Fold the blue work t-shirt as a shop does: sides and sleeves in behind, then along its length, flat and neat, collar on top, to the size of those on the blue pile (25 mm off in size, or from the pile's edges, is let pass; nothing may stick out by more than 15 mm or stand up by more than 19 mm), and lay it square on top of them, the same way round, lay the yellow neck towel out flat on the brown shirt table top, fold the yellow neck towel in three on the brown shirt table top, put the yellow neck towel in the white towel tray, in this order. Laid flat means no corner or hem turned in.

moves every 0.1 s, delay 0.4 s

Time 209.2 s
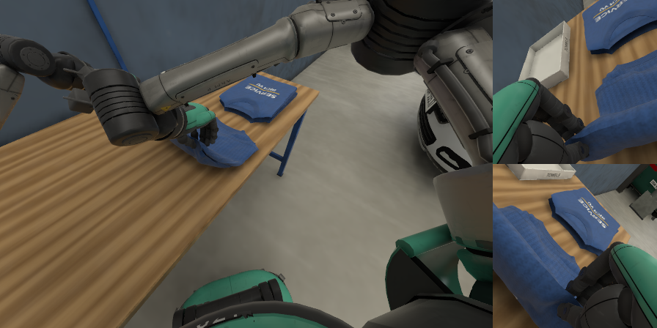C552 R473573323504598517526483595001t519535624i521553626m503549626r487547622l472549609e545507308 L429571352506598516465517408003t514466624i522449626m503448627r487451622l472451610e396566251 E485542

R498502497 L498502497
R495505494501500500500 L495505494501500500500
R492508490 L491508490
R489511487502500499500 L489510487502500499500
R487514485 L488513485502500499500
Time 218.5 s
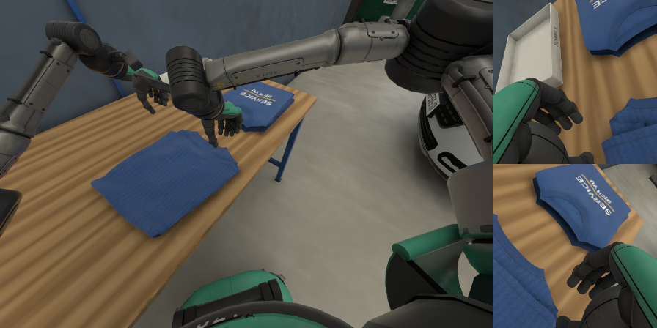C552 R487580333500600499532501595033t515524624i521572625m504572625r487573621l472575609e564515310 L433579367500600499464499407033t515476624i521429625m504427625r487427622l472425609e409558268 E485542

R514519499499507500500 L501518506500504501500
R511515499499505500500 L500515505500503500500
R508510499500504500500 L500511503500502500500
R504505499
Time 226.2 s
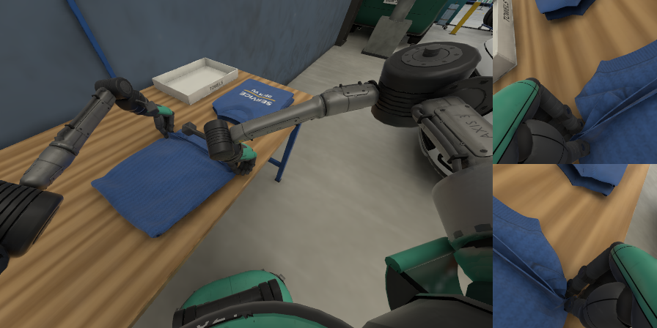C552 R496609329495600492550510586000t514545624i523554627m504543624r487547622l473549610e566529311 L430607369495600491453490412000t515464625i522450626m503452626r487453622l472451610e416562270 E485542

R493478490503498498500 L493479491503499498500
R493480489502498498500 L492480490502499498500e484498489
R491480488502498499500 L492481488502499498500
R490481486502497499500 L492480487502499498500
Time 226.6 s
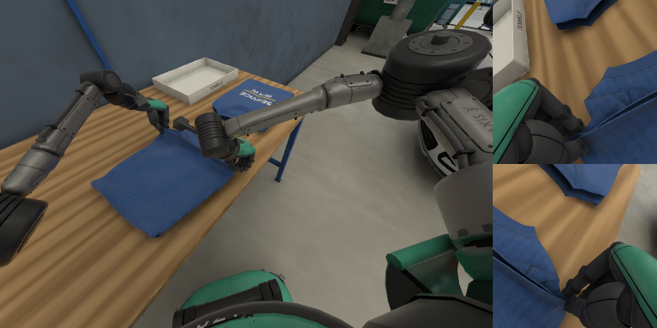C551 R494600326498600496549504587000t514545624i523554627m504544624r487547622l473549610e564525312 L428598367497600496453495412000t515464625i522450626m503453626r487453622l472451610e410563266 E485542

R489482485503497499500e488488499 L491482485502500499500
R488482484503498499500e482482497 L490482485502500499500
R488483482502498498500e480476495 L489483484502499498500
R487485480502497498500e478474493 L488484483502499498500
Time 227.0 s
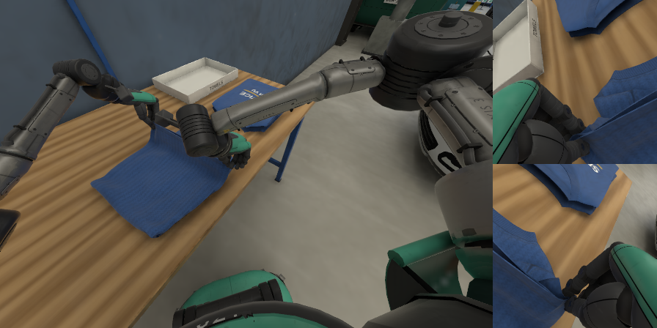C552 R491591321500600500546500589000t514545624i523554627m504544624r487547622l473549610e560520311 L425590362500600500455500411000t515464625i522450626m503453626r487453622l472451610e404563261 E485542

R487486481502497499500 L488486483502499499500
R488488482502498499500e481477491 L489489483502499499500
R491492486e482479490 L492492487
R493494490501499499500e487485492 L494494491501500499500
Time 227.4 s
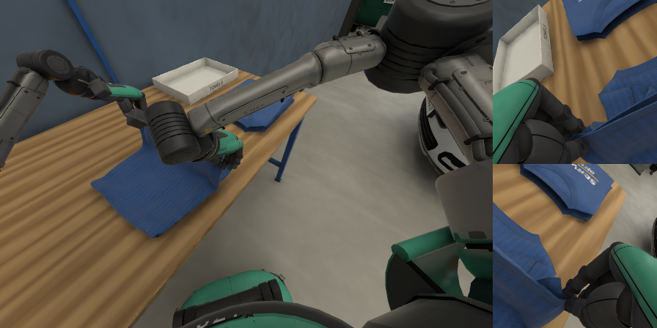C551 R486585314502600504543496590000t514545624i523554627m504544624r487547622l473549610e552512309 L421583355502600504456504411000t515464625i522449626m503452626r487453622l472451610e398564255 E485542

Re494493496 L497496496
hold
R500500500
L500500500
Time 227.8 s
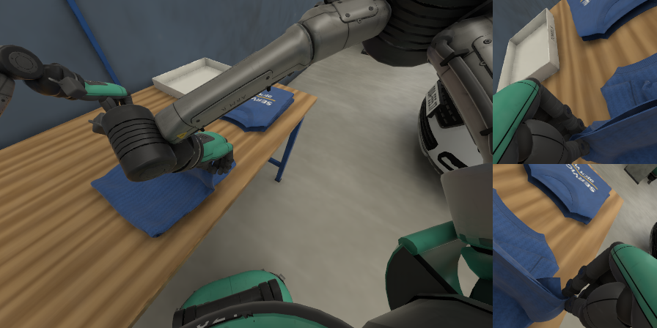C552 R482580308503600506541493591000t514545624i523554627m504544624r487547622l473549610e545503306 L417579350503600506456507410000t515464625i522449626m503452626r487453622l472451610e394564249 E485542

hold
hold
hold
hold
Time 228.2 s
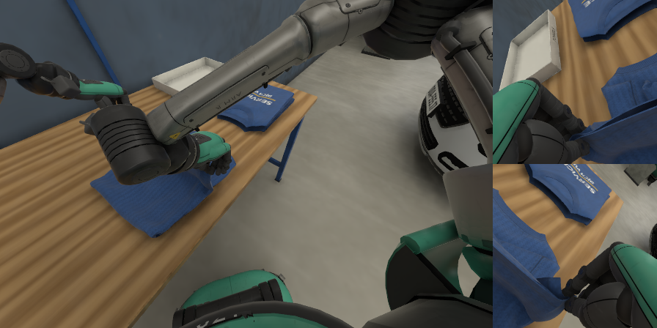C552 R481580308503600506541493591000t514545624i523554627m504544624r487547622l473549610e544502305 L417578349503600506456507410000t515464625i522449626m503452626r487453622l472451610e393564249 E485542

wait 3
B498503500
B494507500
B489512500
B485517500
B481522500
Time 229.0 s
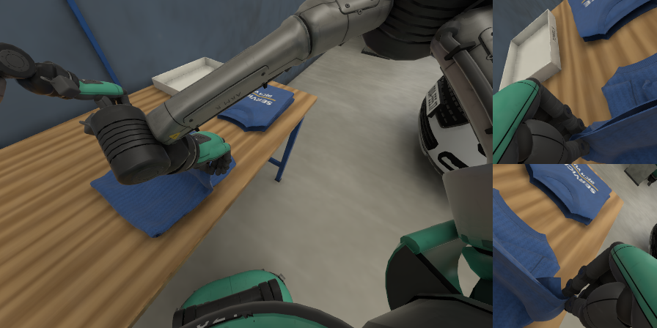C552 R481580308503600506541493591000t514545624i523554627m504544624r487547622l473549610e544502305 L417578349503600506456507410000t515464625i522449626m503452626r487453622l472451610e393564249 E485542

B478525499
B475529499
B472532499
B469535500
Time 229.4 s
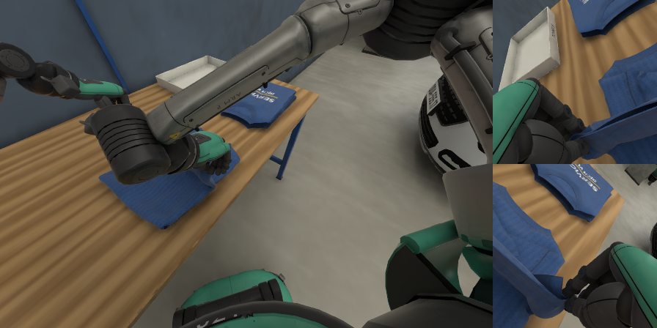C552 R481580308503600506541493591000t514545624i523554627m504544624r487547622l473549610e544502305 L417578349503600506456507410000t515464625i522449626m503452626r487453622l472451610e393564249 E485542

R500499498 B467538500
B466540500
B465541499
B464541499
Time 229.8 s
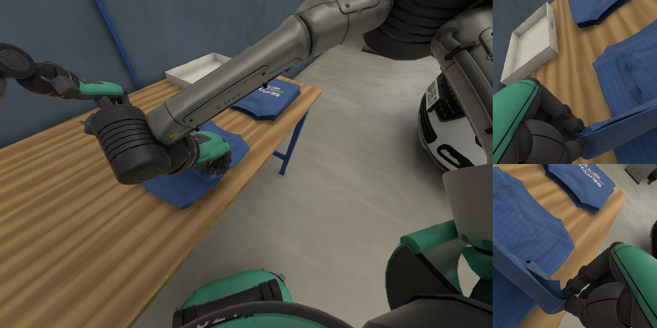C552 R481580308503600506541493591000t514545624i523554627m504544624r487547622l473549610e545502305 L417578349503600506456507410000t515464625i522449626m503452626r487453622l472451610e393564249 E485542

B464542499
B464541500
B465540500
B466539499
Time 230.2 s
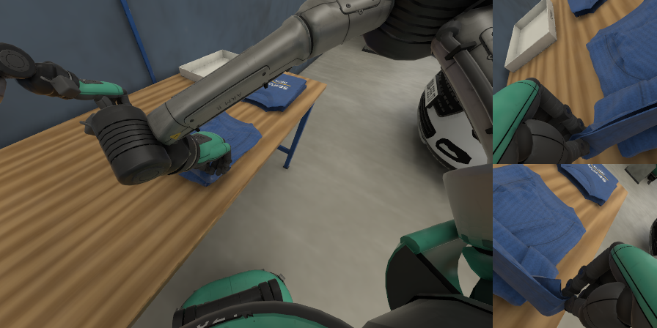C552 R481580308503600506541493591000t514545624i523554627m504544624r487547622l473549610e545502305 L417578349503600506456507410000t515464625i522449626m503452626r487453622l472451610e393564249 E485542

B468537499
B470534500
B473531500
B477527499
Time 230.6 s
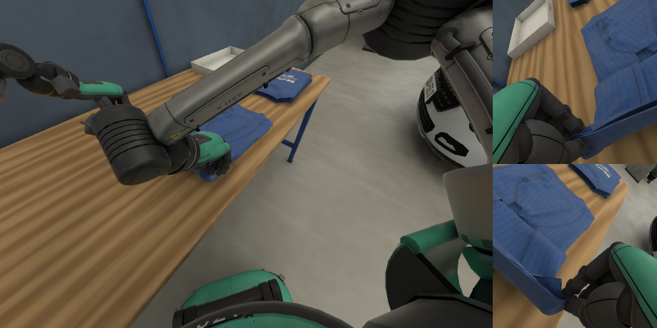C552 R481580308503600506541493591000t514545624i523554627m504544624r487547622l473549610e545502306 L417578349503600506456507410000t515464625i522449626m503452626r487453622l472451610e393564249 E485542

B480523499
B483519500
B487515500
B492510500
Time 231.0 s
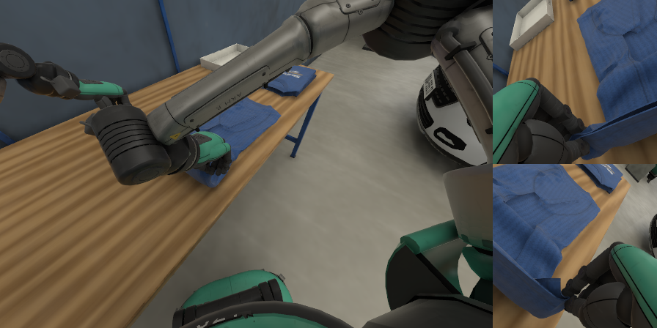C551 R481580308503600507541493591000t514545624i523554627m504544624r487547622l473549610e545503306 L417578349503600507456507410000t515464625i522449626m503452626r487453622l472451610e393564249 E485542

B496505500
hold
hold
hold
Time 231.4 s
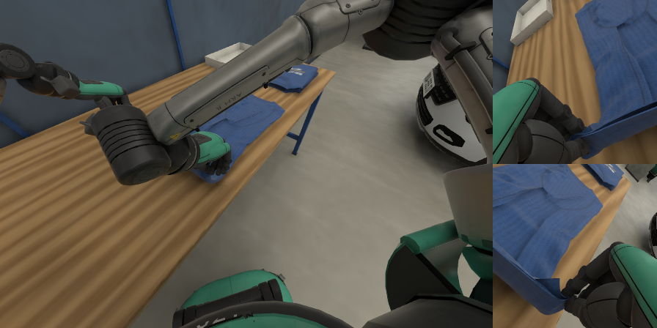C551 R481580308503600507541493591000t514545624i523554627m504544624r487547622l473549610e545503306 L417578349503600507456507410000t515464625i522449626m503452626r487453622l472451610e393564250 E485542

hold
hold
hold
hold
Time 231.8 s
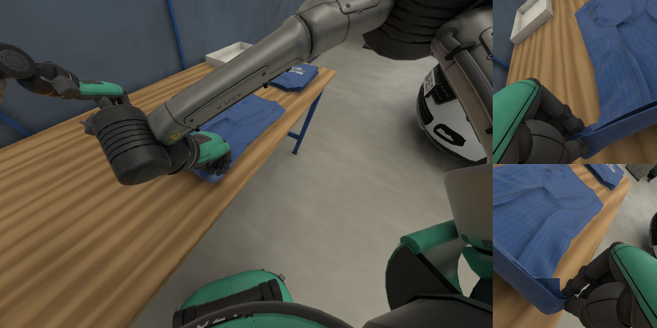C552 R481580308503600506541493591000t514545624i523554627m504544624r487547622l473549610e545502305 L417578349503600506456507410000t515464625i522449626m503452626r487453622l472451610e393564249 E485542

R500500500 L500500500
R498503497501499500500 L498503497501500500500
R496506495502499499500 L496506494502500499500
R493510491503498499500 L494510492502499499500
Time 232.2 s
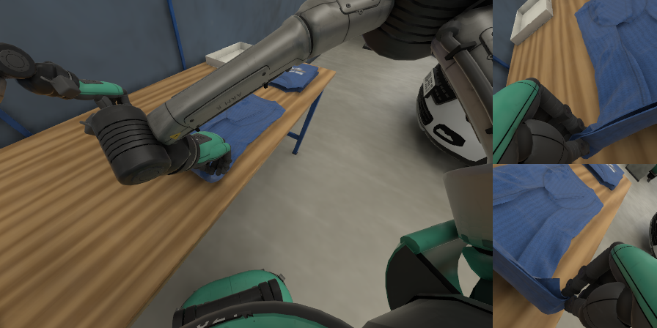C552 R481580308503600506541493591000t514545624i523554627m504544624r487547622l473549610e545502305 L417578349503600506456507410000t515464625i522449626m503452626r487453622l472451610e393564249 E485542

R491512489503497499500 L491512490503499498500
R490515487504496499500 L490515487504499498500
R489517486504497499500 L489517485504499498500
R489518485504497498500 L489517485504498498500
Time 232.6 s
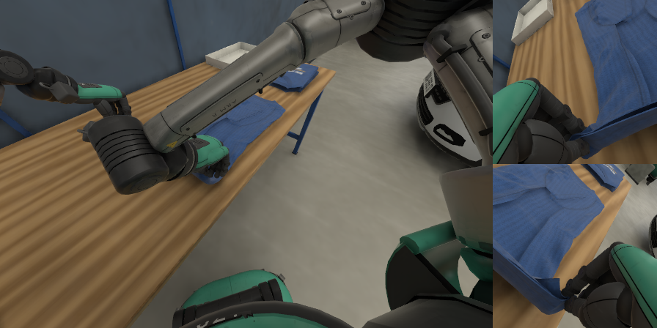C552 R480582306504600509539490592000t514545624i523554627m504544624r487547622l473549610e541503305 L415581347504600508457509410000t515464625i522449626m503452626r487453622l472451610e392566245 E485542

R488517486505496498500e475516498 L488517486504498498500
R489517486505496499500e478524499 L489517485504499498500
R489517485504497499500e479528499 L489517485504499498500
R489517485504498499500e481530499 L488518485504500498500
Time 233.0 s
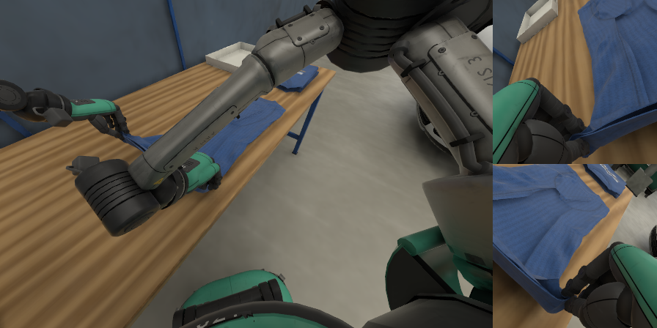C552 R475590300505599515534484593000t514545624i523554627m504544624r487547622l473549610e531507304 L411588342506599515459516410000t515463625i522449626m503452626r487453622l472451610e389569235 E485542

R488517485504498499500e481531497 L488517485504500498500
R489518485504498499500e482531495 L488518485503500498500
R489517485504499499500e482530493 L489517485503500498500
R490515486504499499500e484526492 L490515486503500499500
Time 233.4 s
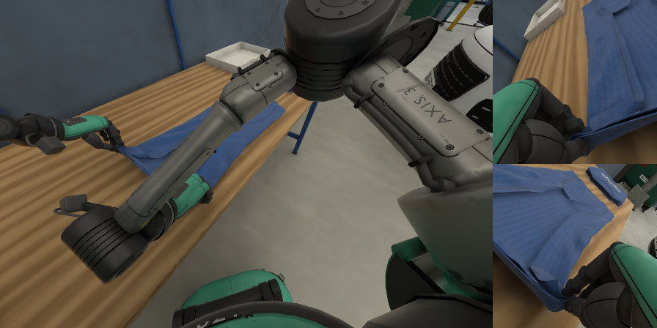C552 R470597294507597521529478593000t514545624i523554627m503544624r487547622l473549610e521518303 L406595336509597521461523411000t515463625i522449626m503452626r487453622l472451610e387571223 E485542

R492514487503499499500e485518491 L491514486503500499500
R493510490502499500500e487508491 L492510490
R495508493502499500500 L495508493501500499500
R498504496 L497504496
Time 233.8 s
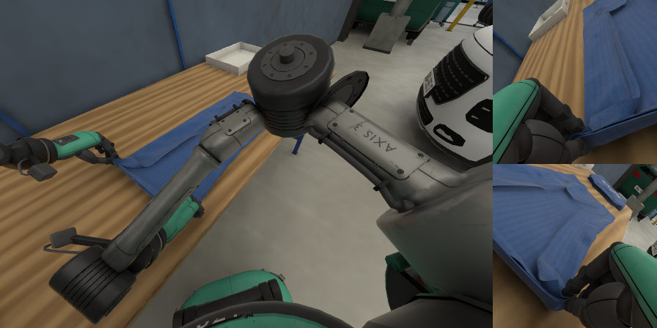C552 R465604288508596527527472592000t514545624i523554627m503544624r487547622l473549610e514530300 L401603330511596526462528412000t515463625i522449626m503452626r487453622l472451610e386572214 E485542

hold
hold
R500500500
hold
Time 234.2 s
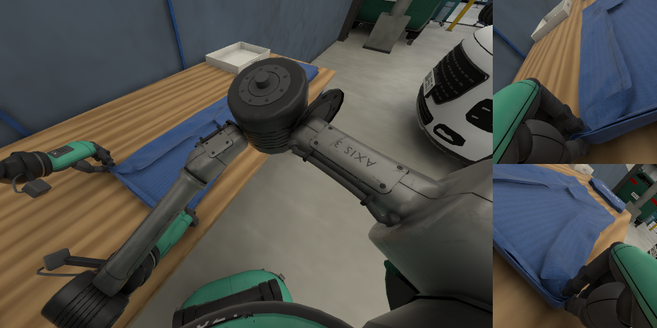C552 R463607285508595530526469591000t514546624i523554627m503544624r487547622l473549610e510533297 L399606327513595528462531413000t515463625i522449626m503452626r487453622l472451610e386572210 E485542

hold
hold
R499501500
hold
R500500500
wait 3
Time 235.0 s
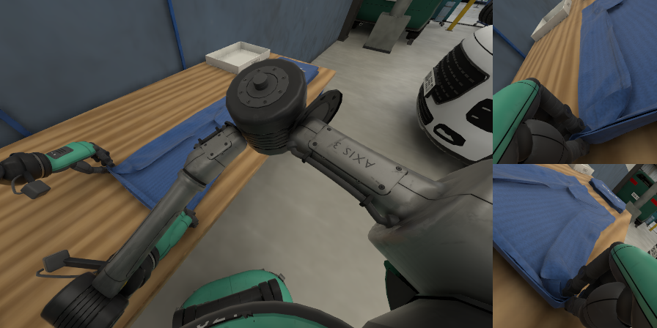C552 R463607285508595530525469592000t514546624i523554627m503544624r487547622l473549610e509533297 L399606327513595528462531413000t515463625i522449626m503452626r487453622l472451610e386572210 E485542

R499500497496500501500t506534480i496477489m502494496r500502500l499502500e506506504 L499500497497500502500t505460479i496523489m502510494r500498500l500498500
R497500495492500502500t504513493i498492495m500505500r500509501l498508501e511512507 L497500494493500504500t502479491i498507496m501497498r500492500l499493500
R497499494490500503500t502487501i499510500m500522504r500521502l499519500e513515508 L497499493491500504500t500504498i499488500m500484500r499482500l499481501
R497500493490500503500t502478501i499512499m500522502r500519500l499519500e513516508 L497499494491500504500t499513499i499483500m498482500r500477501l500483500
R497500493490500503500t502474502i498514499m500516502l501514499e512516506 L497500494491500504500t500517500i499480499m499484499r500485500
R497500493491500502500t500484501m501509499r500505499l501507499e511515505 L496499494491500504500t500513501i500489499m500490499l501493499
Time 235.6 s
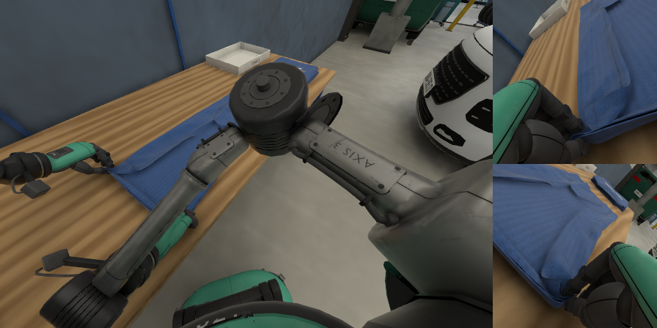C552 R462608284507597525526475593000t513546623i523555627m503545624r487550622l472552610e512536299 L398606325510597523461525411000t516463625i522448626m506451626r487450622l472449609e385570210 E485542

R498499493492500502500t500496500i499504500e509514503 L497499493492500503500t500504501i500497500m500496500
R498500493493500502500e508513502 L497499493493500503500i500502500
R497500493493500502500e507511502 L497500493493500503500t500498500
R497500493493500502500e506511501 L496500494493500503500m500501500
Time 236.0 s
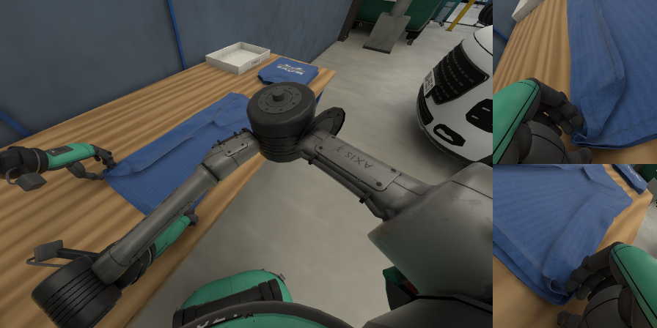C552 R461608280503599510527489596030t515523624i521569625m503566626r487569622l472571609e517542301 L397606322504599510460511409031t515476624i521429625m504431625r487430622l472431609e383567213 E485542

R497500493493500502500e506512501 L496500494493500503500
R497500494494500502500e506511500 L496499494494500503500
R498501496496500502500 L498500496496500502500
R500500498i500499500
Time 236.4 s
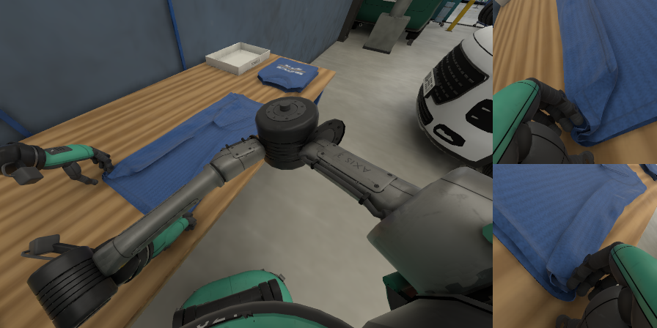C552 R460608277500600499527500596031t515524624i521570626m504569625r487569622l472572609e520547302 L395606319500600500460500408031t515476624i521430625m504430625r487430622l472428609e382566215 E485542

hold
hold
hold
Ri501499499
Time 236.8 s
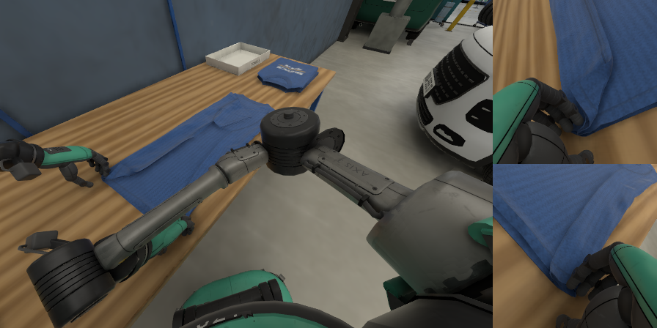C551 R459608275498600493527507596031t515524624i521570626m504569625r487569622l472572609e521551302 L394607317497600494460493408030t515476624i521430625m504431625r487430622l472428609e382565216 E485542

R500498500 L500498499
R500492500501499499500 L500492499501498500500
R501484500502497499500e498487503 L499484500502495499500
R504475501503495499500i499501501e499475505 L498475500503492499500
R506468502504493499500e501467507 L498468499504490499500
R508468504504493499500e505468507 L498469499504489499500
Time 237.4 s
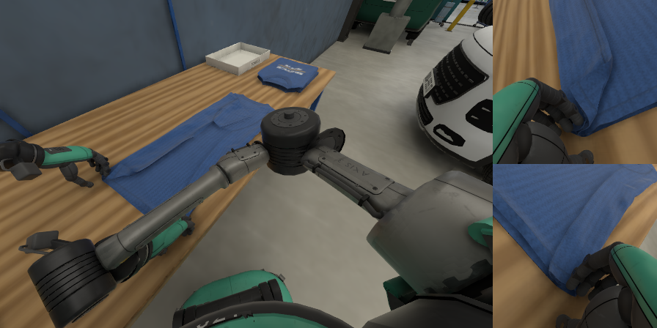C552 R459608275498600494527507596030t515524624i522569625m504569625r487569622l472572609e521550302 L394606317497600494461493408030t515476624i521430625m504431625r487430622l472428609e382564215 E485542

R510472506503493499500e510475507 L498475499503490499500
R513475509501494500500e517476508 L498478500501492499500
R515477511500494500500e521468508 L499481500500493499500
R518478513500494500500e526459507 L499482500500493500500
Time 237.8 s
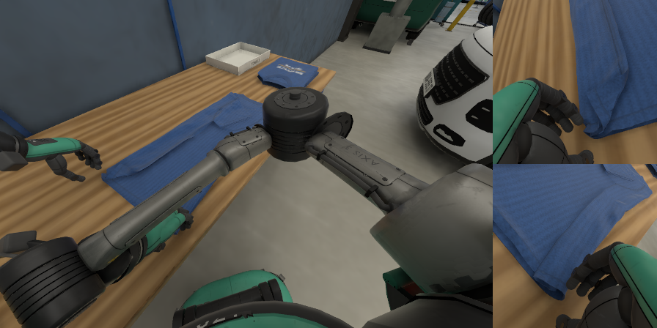C552 R461596276500600498519502598031t515524624i521570626m504569625r487569622l472572609e522538305 L393595317499600498472498404030t515476624i521430625m504431625r487430622l472428609e379560212 E485542

R520479514500495500500e530458505 L499484499500493500500
R522480516500495500500e535458502 L499485499500493500500
R524481519500494499500e539460499 L499486499500493500500
R527482522500494499500e546461495 L500486499500494500500
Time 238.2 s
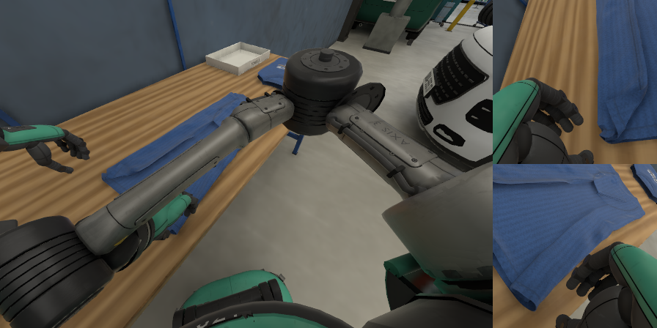C552 R466586280500600500510500600031t515524624i521569626m504569625r487569622l472572609e531524308 L392586317500600500484500401030t515476624i521430625m504431625r487430622l472428609e378557212 E485542

R529483523500495500500e550474495 L500487499500494500500
R532485525500495500500e556489496 L500489499500493500500
R533486528500495500500e559498494 L499490500500493501500
R536488529500494500500e562504489 L500492500499494500500
